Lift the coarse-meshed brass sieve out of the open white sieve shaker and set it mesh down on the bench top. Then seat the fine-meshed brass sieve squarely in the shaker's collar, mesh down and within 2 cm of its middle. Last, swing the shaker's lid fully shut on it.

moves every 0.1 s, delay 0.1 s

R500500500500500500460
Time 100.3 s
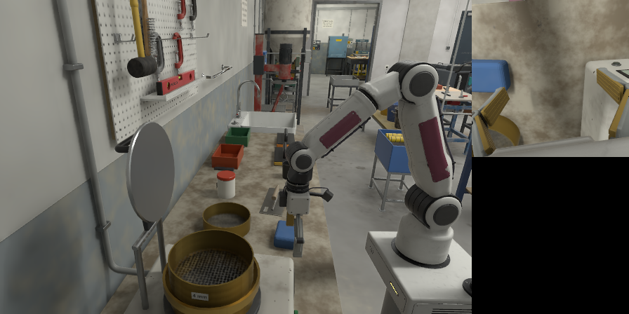C522 R544648450500600500498500400144

R499497498500499501460
R498492496499498502460
R495482491499495504500
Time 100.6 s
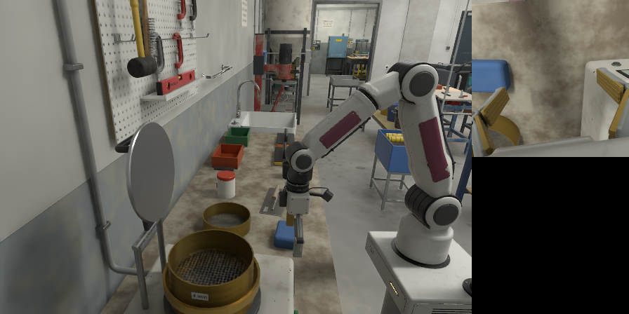C522 R543648449499600500498500400144

R491471485498492507500
R486460477497488510500
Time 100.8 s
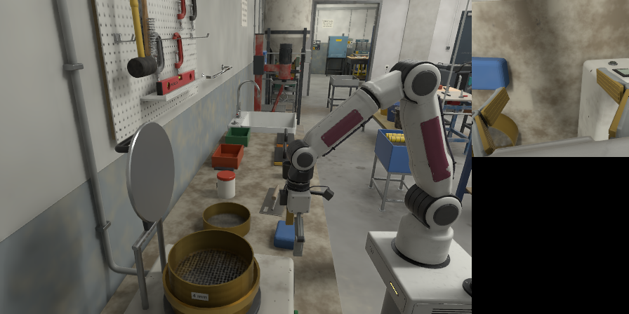C522 R543644448497600499501499400144

R482452470495485513500
R479450464495483514460
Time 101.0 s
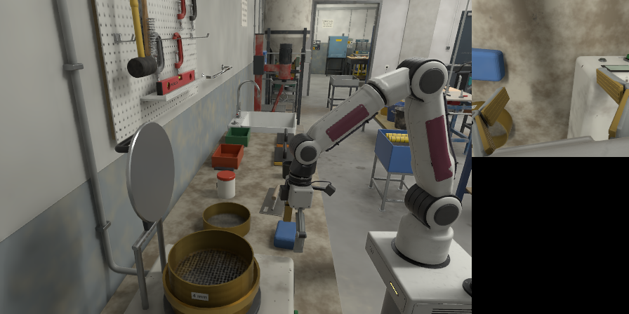C522 R540637444491600497509498400129

R477451460495483515460
R476455456495483515460
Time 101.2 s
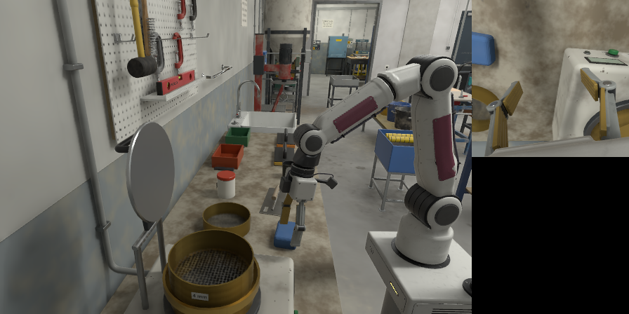C522 R536629438483598493519496402095

R474458453495484514460
R472462450496486512476
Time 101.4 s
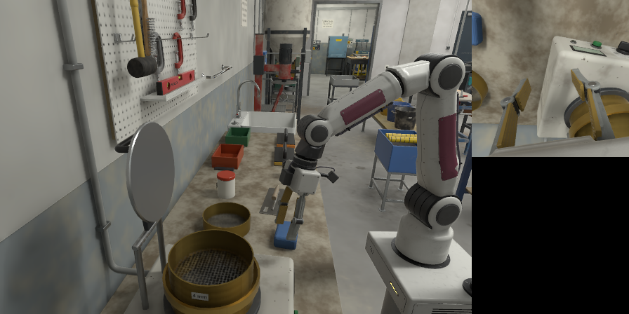C522 R532621430475596488529496404046

R471465448496488510500
R470470446497490508500
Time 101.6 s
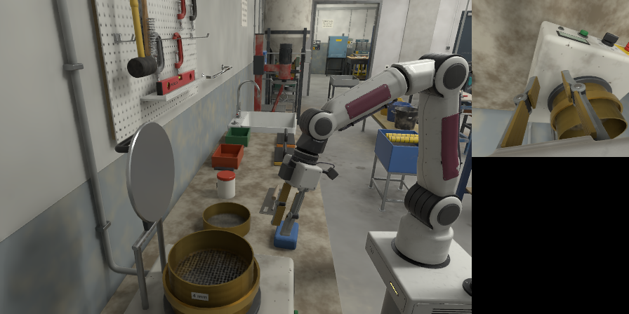C522 R527614421470594484537496407036

R469473444497491508500
R468478442497492507500
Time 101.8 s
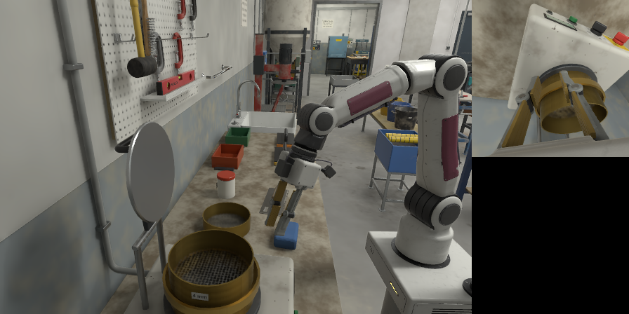C522 R522609412467592481543497410036

R468481441497492507500
R467485441497493507500
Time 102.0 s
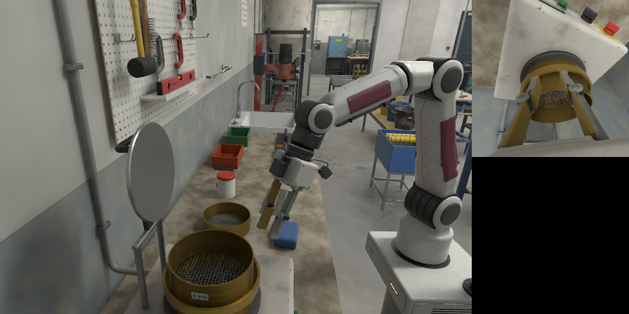C522 R517605402464591478547497412035

R467487440497493507500
R468491443497493507500
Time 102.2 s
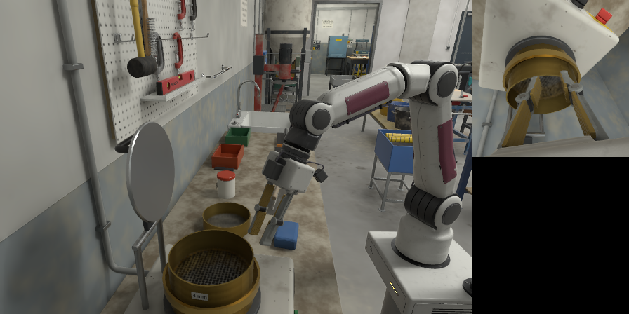C522 R511602392461589475551498414036

R472494448497493506500
R478496459498495505500
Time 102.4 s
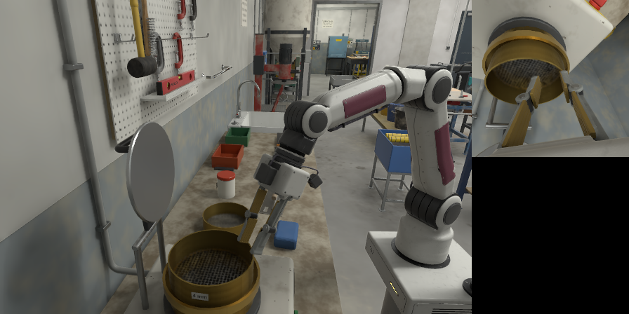C522 R506601382459587473555499416036

R484498471498497504500
R490499483
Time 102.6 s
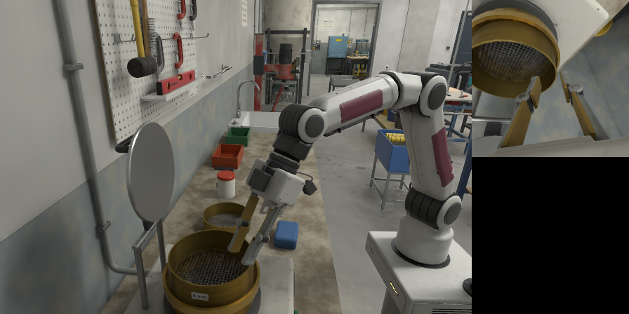C522 R502600375458586471557500418036

hold
hold
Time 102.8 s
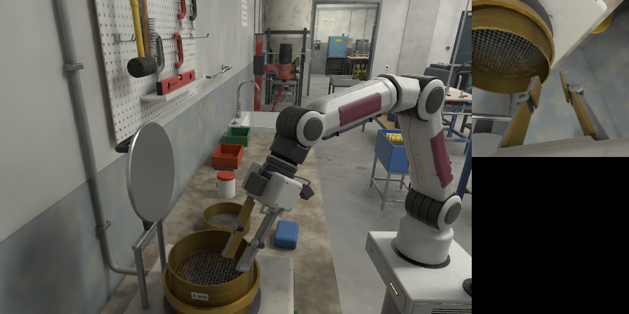C522 R500600372457585470558500418036

hold
R500500500500499500500
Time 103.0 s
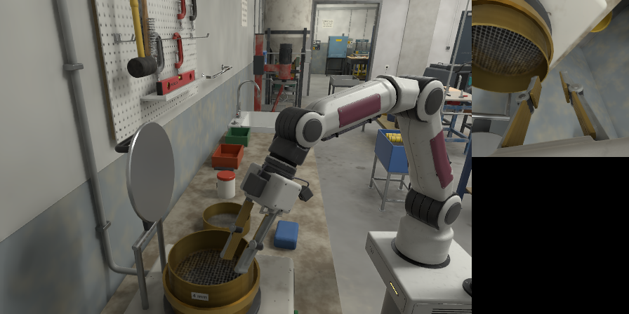C522 R500600372457585469558500418036

R500504501
R500511501
R501522502
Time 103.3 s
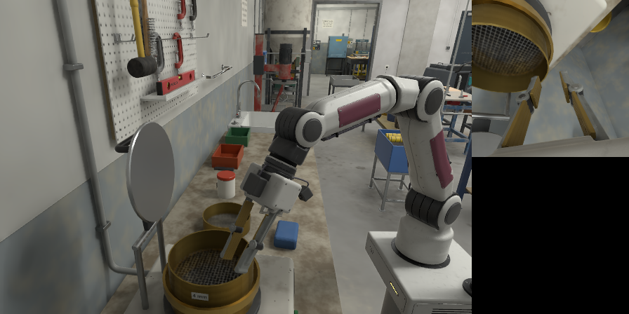C522 R500601372457585469558500419036

R501530502
R501534502
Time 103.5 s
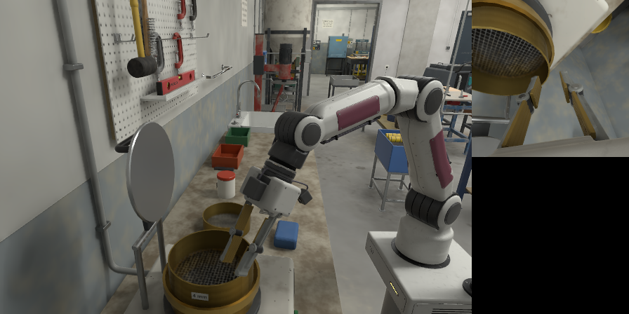C522 R500605373457585469558500419036

R500532501
R500525501
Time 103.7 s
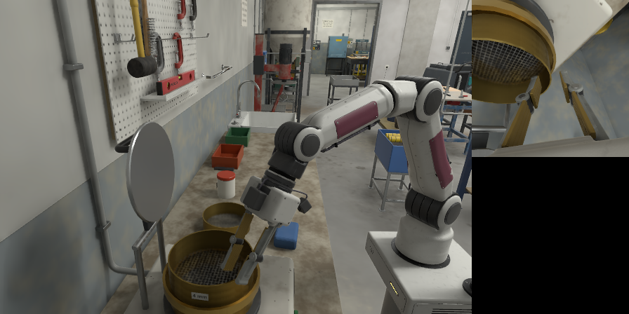C522 R500610373457585469558500419036

R500518500
R501511500
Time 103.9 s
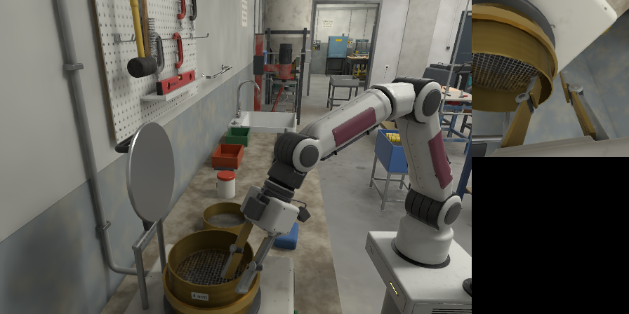C522 R500615373457585469558500419035

hold
hold
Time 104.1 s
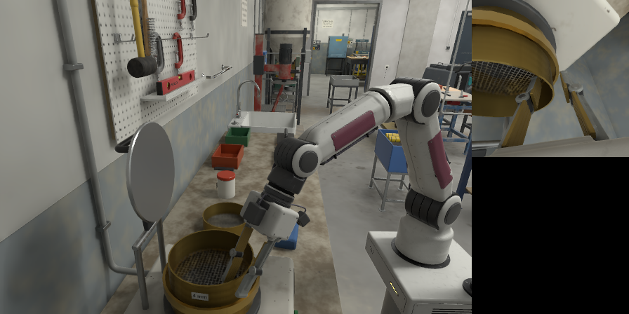C522 R500617373457585469558500419036

R500500500500500500464
hold
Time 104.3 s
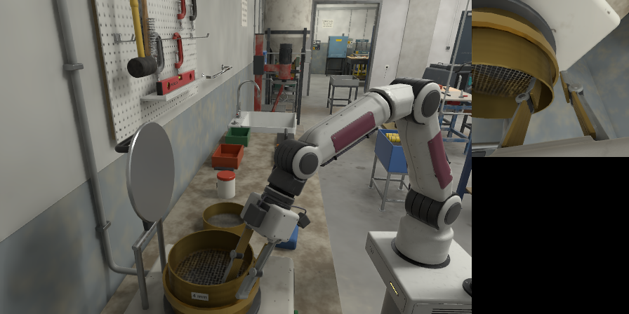C522 R500617373457585469558500419035

hold
hold
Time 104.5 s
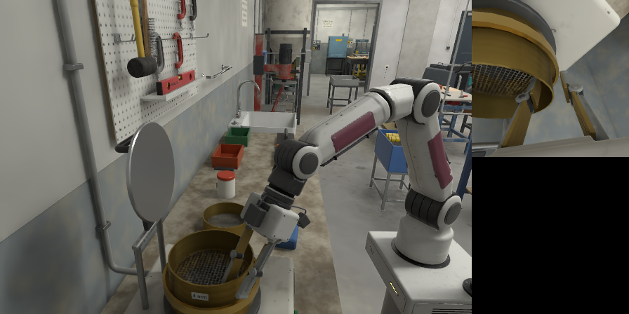C522 R500617373457585469558500419022

hold
hold
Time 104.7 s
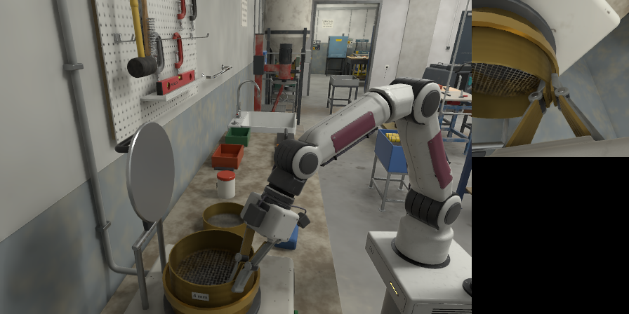C522 R500617373457585469558500419002

hold
R500497500
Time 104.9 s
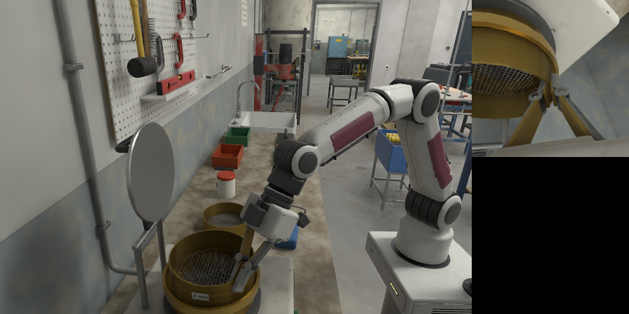C522 R500617373457585469558499419002

R500494500
R501487500
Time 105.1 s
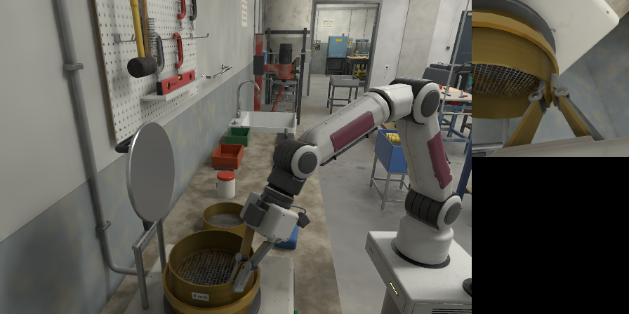C522 R500616373458585469558499419002

R501481500
R501476500
